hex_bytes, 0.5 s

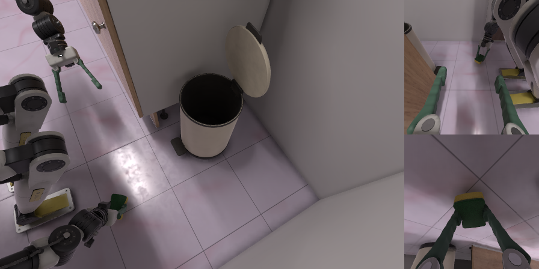R -291 1002 144, 7 93 35, -99 1 17, 45. L -406 719 513, 42 50 -76, -90 14 -41, 124. Camera 1057, 6 90 44, 100 -7 0

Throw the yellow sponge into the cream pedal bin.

3B15F5479892684901A57800800800800800800000
